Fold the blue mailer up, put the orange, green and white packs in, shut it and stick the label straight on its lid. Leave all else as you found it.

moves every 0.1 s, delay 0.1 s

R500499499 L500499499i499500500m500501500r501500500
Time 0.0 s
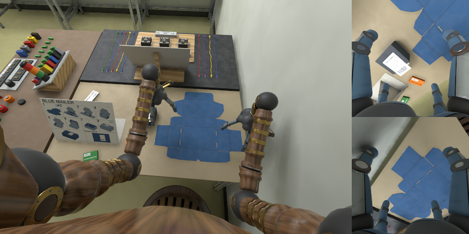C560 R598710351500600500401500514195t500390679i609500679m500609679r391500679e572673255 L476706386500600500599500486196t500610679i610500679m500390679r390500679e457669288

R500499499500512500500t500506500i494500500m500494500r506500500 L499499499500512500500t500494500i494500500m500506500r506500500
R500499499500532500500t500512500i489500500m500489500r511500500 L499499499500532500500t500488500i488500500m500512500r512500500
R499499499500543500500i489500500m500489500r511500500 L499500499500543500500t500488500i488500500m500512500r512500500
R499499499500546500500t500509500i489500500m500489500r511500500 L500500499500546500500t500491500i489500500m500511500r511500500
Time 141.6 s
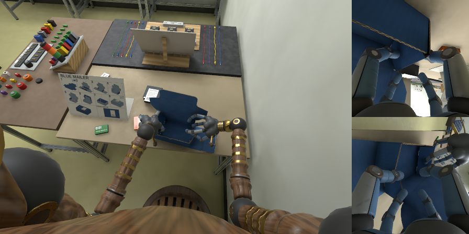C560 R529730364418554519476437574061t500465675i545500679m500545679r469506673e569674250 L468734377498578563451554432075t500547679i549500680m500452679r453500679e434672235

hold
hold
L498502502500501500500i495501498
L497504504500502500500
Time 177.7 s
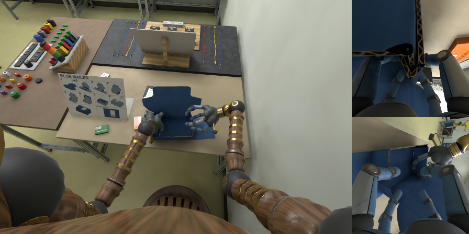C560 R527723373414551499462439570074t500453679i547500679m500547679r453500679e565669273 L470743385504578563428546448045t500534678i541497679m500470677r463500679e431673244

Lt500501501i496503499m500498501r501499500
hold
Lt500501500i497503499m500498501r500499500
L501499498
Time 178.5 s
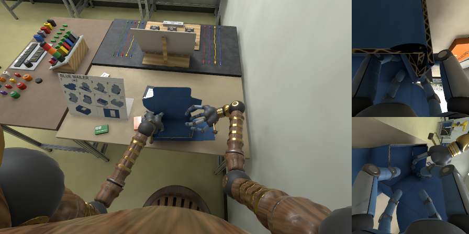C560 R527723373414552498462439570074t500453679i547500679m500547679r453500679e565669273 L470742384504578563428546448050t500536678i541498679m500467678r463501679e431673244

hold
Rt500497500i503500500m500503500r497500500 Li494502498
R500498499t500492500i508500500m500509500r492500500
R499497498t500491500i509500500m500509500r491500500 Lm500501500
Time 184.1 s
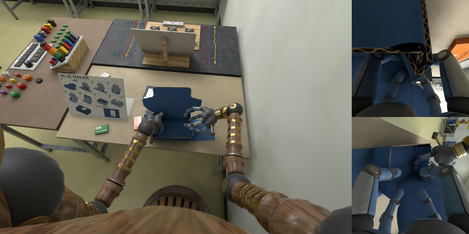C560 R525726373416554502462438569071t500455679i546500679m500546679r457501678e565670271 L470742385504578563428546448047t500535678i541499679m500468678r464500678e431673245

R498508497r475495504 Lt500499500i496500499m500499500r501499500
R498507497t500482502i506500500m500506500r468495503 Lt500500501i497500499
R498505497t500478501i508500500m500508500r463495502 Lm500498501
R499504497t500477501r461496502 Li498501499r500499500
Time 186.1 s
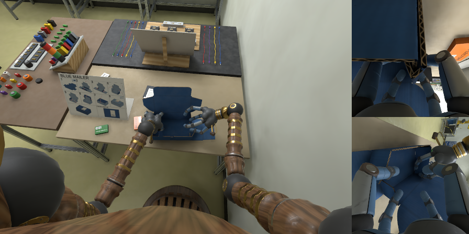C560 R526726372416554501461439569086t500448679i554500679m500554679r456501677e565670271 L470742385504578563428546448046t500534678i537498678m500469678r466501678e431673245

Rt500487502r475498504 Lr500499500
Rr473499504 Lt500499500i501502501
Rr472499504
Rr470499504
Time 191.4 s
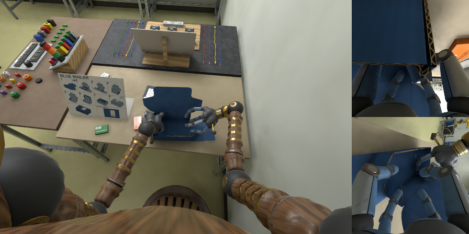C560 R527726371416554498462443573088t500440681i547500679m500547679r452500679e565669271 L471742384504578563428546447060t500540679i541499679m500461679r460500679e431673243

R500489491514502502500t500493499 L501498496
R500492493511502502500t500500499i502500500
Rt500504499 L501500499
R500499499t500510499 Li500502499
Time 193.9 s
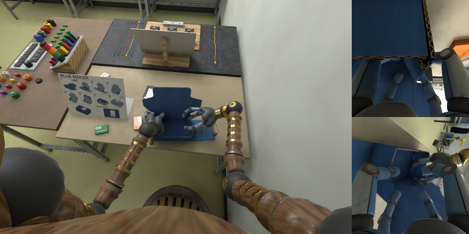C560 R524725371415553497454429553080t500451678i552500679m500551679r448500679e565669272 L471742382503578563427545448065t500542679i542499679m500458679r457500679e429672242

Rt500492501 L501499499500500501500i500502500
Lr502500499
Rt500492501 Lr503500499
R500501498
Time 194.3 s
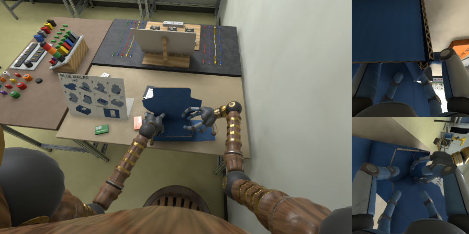C560 R523725371415553497454429553082t500450678i552500679m500551679r448500679e565669273 L471742382503578563427544448065t500542679i542500679m500458679r457500679e429672242

Rt500492502
hold
Li501501500
R500503499497501500500 Lr503499499
R500504500493501499500
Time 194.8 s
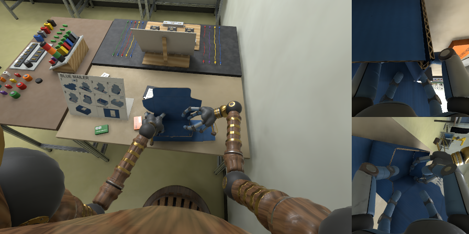C560 R524725372415553496454430554083t500448679i552500679m500551679r448500679e565669273 L471742382503578563427544448065t500542679i542500679m500458679r457500679e429672242

R500504499493500499500
R499504498495500500500
R499504496496500500500r499498500
R500504495496500500500 Lr503498499
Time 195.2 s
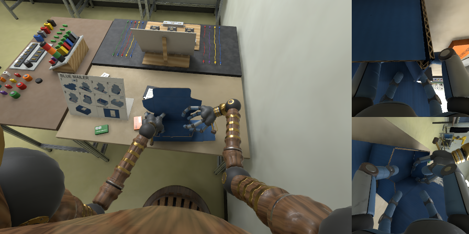C560 R524726372416554491452436560085t500447679i552500679m500551679r451503678e565667277 L471742382503578563427544448065t500542679i543500679m500458679r458500679e429672242

R500504495495500500500r498496501
R499505496495501500500r496495501
Rt500496500r495494501 Li499500500
R500504496499500501500t500497500r493494501
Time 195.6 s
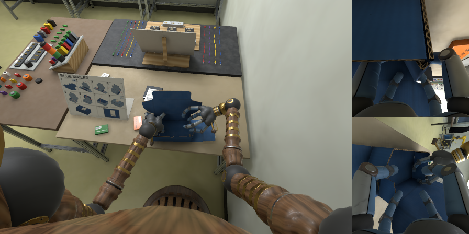C560 R524726371417554489452439563086t500446679i552500679m500551679r453503678e564667278 L471742382503578563427544448065t500542679i543500679m500458679r458500679e429672242

Rr492493502
Rr491493502
Rt500498501r491492502 L500499499t500499500i498500500m500501500r502500500
Rr490492502 Lt500498499i497500499m500502499r503500499
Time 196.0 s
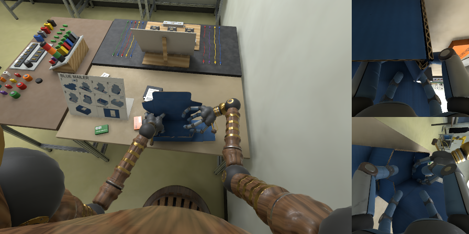C560 R524726371417554489452438563085t500447679i552500679m500551679r452502678e565667278 L471742382503578563427544448065t500542679i542500679m500458678r458500679e429672242

Rr489492502 L499500499t500493497i489500496m500510496r511500496
Rt500498500r488492502 Lt500484494i476500490m499523491r524500490
Rt500498500r487493502 L498501499t500478490i468500484m500531485r533500484
R499504498t500499500r486493502 Lt500478490i469501483m500530484r534499482
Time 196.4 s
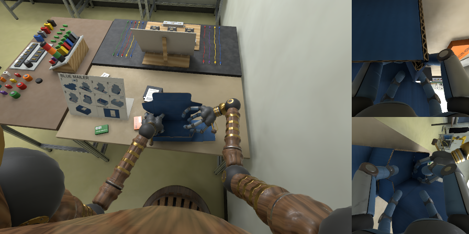C560 R524726371417554489452438562085t500447679i552500679m500551679r452500678e565667278 L470742382502578563427544448032t500529674i523499671m500478671r472502673e429672242

L501500500t500480489i477501486m500524485r530498481
Rr485493503 L501500500t500488494i487502495m499515492r522496487
Rr484493503 L501500500t500487494i487502495m498516491r521494488
Rr483493503 L500500500t500487494i486503494m498518489r520492489
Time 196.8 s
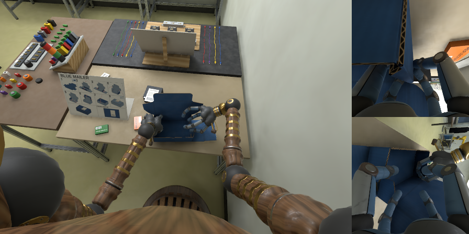C560 R524726371417554489452438562084t500447679i552500679m500551679r452500678e565667278 L470742382503578563427544448011t500518670i513498668m502488667r485505669e429672242

R500504498t500499500 L499501500i486503492m497518487
Rr483493502 Lm497519485r519491487
Rr482493502 L499501500t500488492i486504491m497520485
Rt500500501 L498502500i485505491m496521484r519490487
Rr481493502 L497502500m496521483
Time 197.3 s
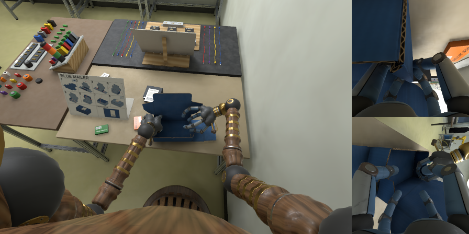C560 R524726371416554490452438562084t500448679i552500679m500551679r451500679e564667278 L469743382503578563427545449010t500518671i513498668m502488667r485505670e429672242

Li486506492m496522482r519489487
Rr480493502 L496503500
L495503501m496523481r519488487
Rt500500499r479493502 L495504500i486507492m495523480
L496504500m495524479r518487487
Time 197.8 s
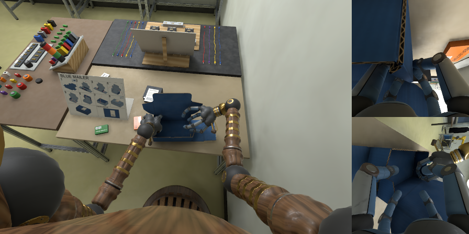C560 R524726372416554490452438562084t500448680i552500679m500551679r449501679e564667279 L468743383503577563427545449010t500517671i513498669m502488667r485505670e429672242

Li487508493
Rr480491502 L496504499m495525478r518486487
hold
Lt500489493i487509493m495526477r518485488
Li488509493m494526476
Rr480490502 Lr518484488
Li488510494m494527475
Rr479490502 Lm494527474r518483488
Li489511494
Lm494528473r517482488
Rr479490502 L497506500m494528472r517481488
L497508500i489512494m494529471
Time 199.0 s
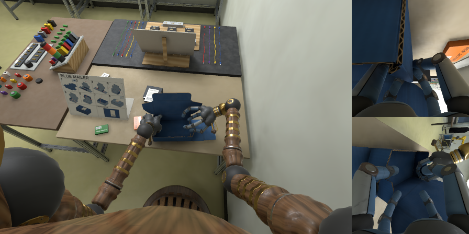C560 R524726372416554490452438562084t500448679i552500679m500551679r449501679e564667278 L468743383503577563427545449010t500517671i513498669m502488667r485505670e429672243

L497511499t500488492i480502485m498517489r522495484
Rr480489502 L498513499
L498515499
L499514500m498518488r520495485
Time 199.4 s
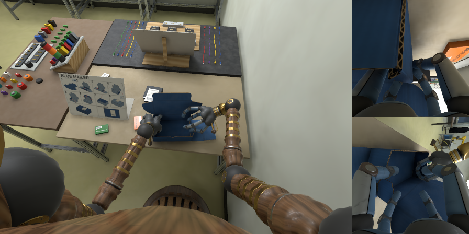C560 R524726372416554490452437562084t500448679i552500679m500551679r448501679e564667279 L468744383503577564427545449009t500515669i513496668m502487667r487505669e429672243

L499514500t500491494
hold
Rr481489501
L500513499
hold
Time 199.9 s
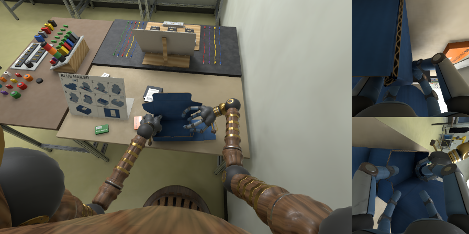C560 R524726372416554490452437562084t500448679i552500679m500551679r448500679e565667279 L468744384503577564426545449009t500514668i512495668m502486668r487505668e429672243

L500513499501500500500
Rr481489501 L500514499503500500500
L500514499504499500500
L500513499505499500500
L500513499505500500500
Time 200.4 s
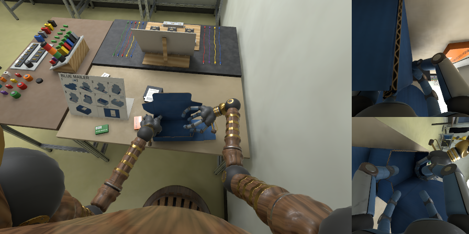C560 R524726372416554490452437562084t500448679i552500679m500551679r448500679e565667279 L468744384503572569426548453009t500514668i513495668m502486668r487505668e428672241

Rr482489502 L500513499505500500500
L500513499506500499500
hold
Rr481491502
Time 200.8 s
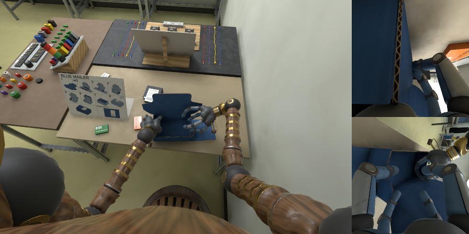C560 R524726372416554490452437562084t500448679i552500679m500551679r449499679e565667279 L468744383503572570427549453009t500514668i513495668m502486668r487505668e428672241

hold
hold
Rr481492502 L500513499508500500500
L500514499510500500500
L500514499512500500500
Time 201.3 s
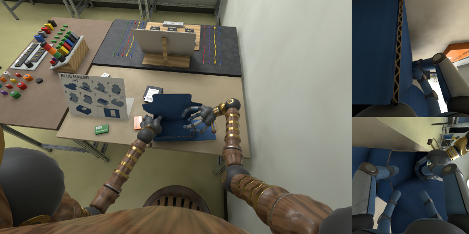C560 R524726372416554490452438562084t500448679i552500679m500551679r449499679e565667279 L468744383503571570427549453009t500514668i513496669m502486668r487505668e428672240

L500514499514500500500
Rr481493502 L499515498516499500500
L498517497516498498500
hold
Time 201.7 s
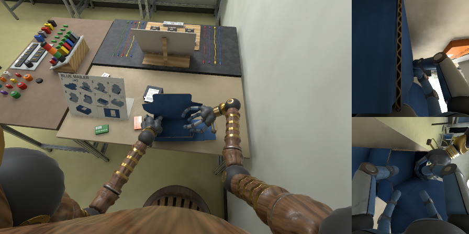C560 R524726372416554490452438562084t500448679i552500679m500551679r448499679e565667279 L469742384502566575424550458010t500518670i513499669m502489667r488508669e427671239

Rr481493502
Lt500486491
Rt500500501
hold
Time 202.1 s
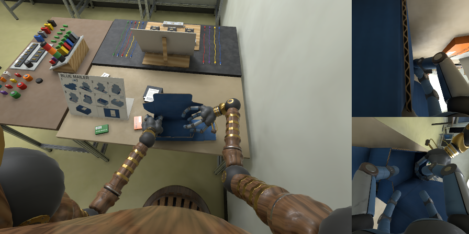C560 R524725372417554490452438562083t500448679i552500679m500551679r449499679e565667279 L470742385502564577424550460010t500519671i513499669m502490667r488509669e427671239

hold
Rr481493502
Rt500499500
hold
L494521494506498496500
Rr480494503 L494521496502498496500
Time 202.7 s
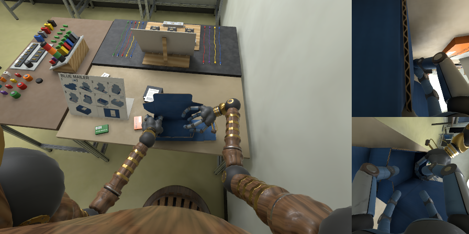C560 R524726372416554490452438562083t500449679i552500679m500551679r448499679e565667279 L470742385502564577424550460010t500519671i513499669m502490667r488509669e427671239

L494519497499497496500
Rt500498500r481494502 L495515500499499499500
L497512502498501500500
L498511502495500500500
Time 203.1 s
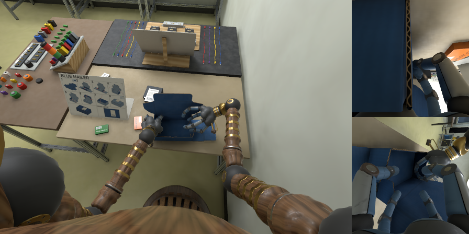C560 R524726372416554490452438562083t500448679i552500679m500551679r447500680e564667279 L469744385502572570426548453011t500516669i512495668m502486668r488506668e429672242

L499510503492500499500
L500509503491500499500
Rr483493501 L500509502493500500500
hold
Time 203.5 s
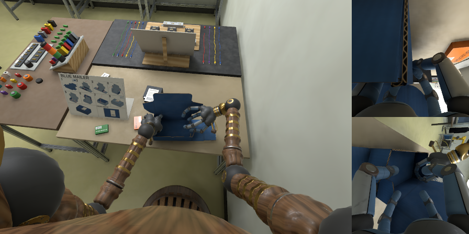C560 R524726372416554490452438562084t500448679i552500679m500551679r447500680e565667279 L469744385503578563426544449011t500516669i512495668m502486668r488507667e431673245

hold
Rt500499500r483492501 L500512501502499500500
L500514501504499500500t500492495i486504490m499515491r513496491
Lt500498499i495501497m499506497r505498497
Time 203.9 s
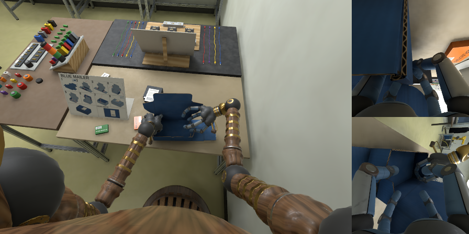C560 R524726372416554490452438562084t500448679i552500679m500551679r448500679e564667279 L469745385502577564426544450010t500516669i512495668m502486668r488507667e431673244

L500513501500499499500t500501501i500500501m499500500r499500500
Lt500502501i501500500m500499500
Rr484492502 Lt500502501i501500500m501499500r498501501
Rt500500499r483492502 Lt500502500i502500499m501499500r498500500
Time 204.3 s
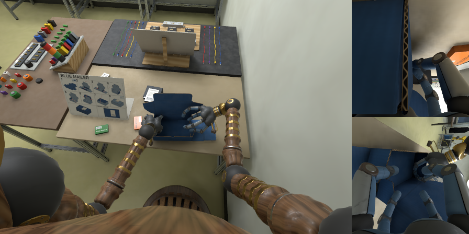C560 R524726372416554490452438562084t500448679i552500679m500551679r449500679e565667279 L469747384502577564426545449015t500518670i514495670m501484669r486507668e431673244

Lt500508502i509501502m500493502r491499503
Lt500516506i516503506m499487506r482496507
Rt500500501 Lt500521508i518503508m499484508r481495509
Rt500501500i496500499m500497499r498497500 Lt500513506i515503507m499485507r484495507
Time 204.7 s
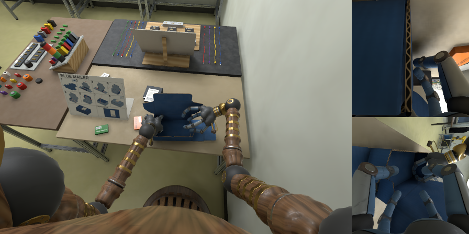C560 R524726371416554490452438562084t500448678i552500679m500551679r449500679e564667278 L469747384502577563427545449041t500533675i528498674m501473674r472504674e431673244

Rt500502500i495500499m500495499r503499500 Li510502504m499489505r491497504
Rt500500501i501500500m500501500r498499500 Lt500505503i508502503m498488504r495498502
Rt500499501r497497501 L499504499t500507503i510502503m497487504r497499501
Rr494496501 L499507499502500500500t500508504i511503504m497487505
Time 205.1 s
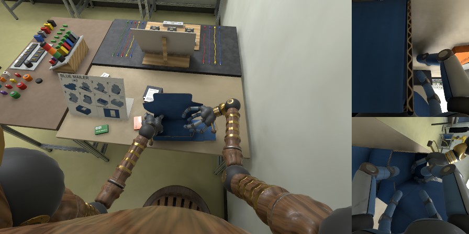C560 R524726371416554489452438563079t500450678i549500678m500549678r452503678e564667278 L469747384502577564427545449047t500534676i532498676m502468677r463500678e431673243

Rt500497501r494495502 L499510499503501500500t500509504i512503504m496487504
Rr493495502 L499511499t500510505i514504505m496486505
Rr493494502 Lt500511505i516505505m495485505
Rt500498500 Lt500512505i517505506m495484505
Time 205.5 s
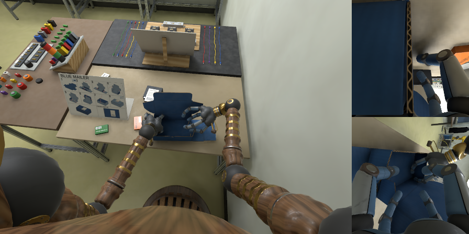C560 R524726372416554489452438562083t500449679i552500679m500552679r450503679e564667279 L469747385502576565426545449048t500534677i532497676m502466677r462500678e431673244

Rr493493501 L499511500t500514505i518506506m495483505
Lt500515505i520506506m494482505
Rt500498500r492492501 Lt500516505i521507506m494481505
Lt500517505i523508506m494480505
Rr491491502 Lt500518505i524508506m493479505
Lt500519505i526508506m493478505
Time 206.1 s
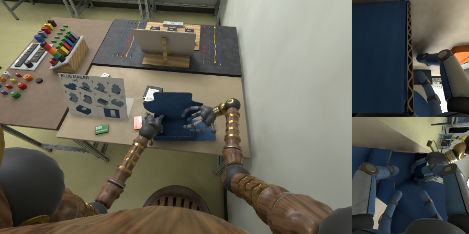C560 R524726372416554490452438562084t500448679i552500679m500552679r450502678e564667280 L470747385502576565426545450050t500535677i533498676m502465677r462500678e431673244

Rr490491502 Li527508506m492477505
Lt500520506i528509507
Rr490490502 Lt500520506i529509507m491476505
L498511499t500523506i533509507m491473505r497500501
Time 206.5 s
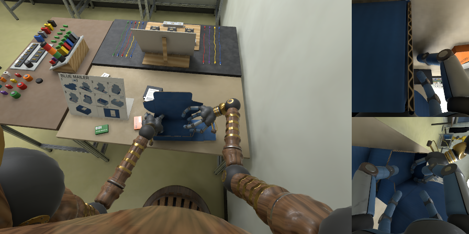C560 R524726372416554490452438562085t500447679i552500679m500552679r450502679e564667279 L470747385503576565426546450054t500536678i534498677m502463678r462500678e431673244

Rt500500501 L498507499500499500500t500526505i536510506m491471504r495500500
Rt500501500r489489501 L498503498498499500500t500526505i538510505m490471504
L498500498497499500500t500524504i536510504m490474503r497500500
L498498498497500500500t500518503i531510503
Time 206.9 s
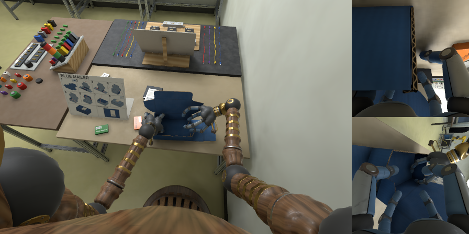C560 R524726372416554490452438562084t500448679i552500679m500552679r450502679e564667279 L470744384503577563426544449080t500550680i548500680m501450680r457500679e431673244

Rr489488502 L499496498497500500500t500512502m491484502e498500503
Rr488488502 L499494498497499500500t500505501i519509502m492489502
L500491498497499501500t500496500i513508502m493493501
L500490498497499501500t500486498i505505502m494497501
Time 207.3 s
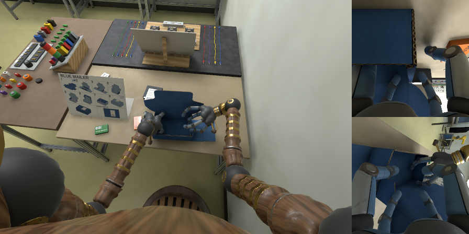C560 R524726371416554490452438562084t500448679i552500679m500552679r450499679e565667278 L470741382503581559426541447098t500558682i567508682m494440682r457500679e430673244

Rr487490502 L501493499t500484497i496503500m497503500
Rr486491502 Li481494498m498507499
L500500499500500500500i478492496m503510498
Rr485491502 L500500499i482492497m507512498
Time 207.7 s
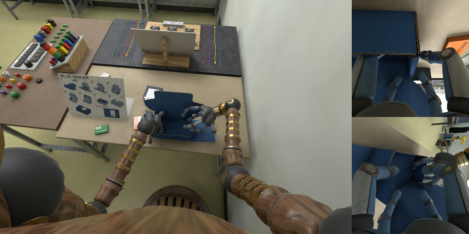C560 R524726371416554490452438562084t500448679i552500679m500552679r450499679e564667278 L469740382503581558426541446077t500544679i550503680m493448681r457500679e431673244

Rr485492502 L500498499499500500500t500503500i494496498m507506498r496500500
L500491498493501501500m505503499
R500503497t500503500i498500500m500498500r495496501 L499483496487501501500
R500496498t500505500i495500500m500495500r501500500 L501479494483501501500
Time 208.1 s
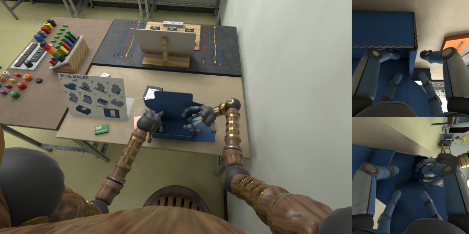C560 R524726371416554490452438562083t500449679i552500679m500552679r449499679e565667278 L469736381503587550426535443075t500547679i547500679m500453679r453500679e434673247

R501488498497500499500t500501500i499500500m500499500r500501500 L502480494482502501500
R508485497498502494500t500512496i482500495m500482495r521503494 L503480495482501501500
R515488497499504489500t500523491i468500487m500468487r536502486 L505481496482500502500
R519495496500504486500t500524491i467500486m500467486r535501485 L512483495482500502500
